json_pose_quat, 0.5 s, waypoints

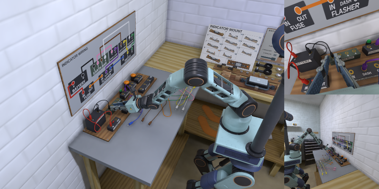R 699 91 82, 89 -3 -46, -5 -100 -4, 20. Base. Camera 147 967 1009, 31 -71 -63, -92 -40 0
{"arm": {"position": [0.699, 0.091, 0.082], "rotation": [0.004, -0.855, 0.031, -0.517], "gripper": 0.020}, "base": [0.000, 0.000, 0.000]}

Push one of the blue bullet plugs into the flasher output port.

{"arm": {"position": [0.651, 0.076, 0.179], "rotation": [-0.045, -0.938, -0.108, -0.327], "gripper": 0.028}}
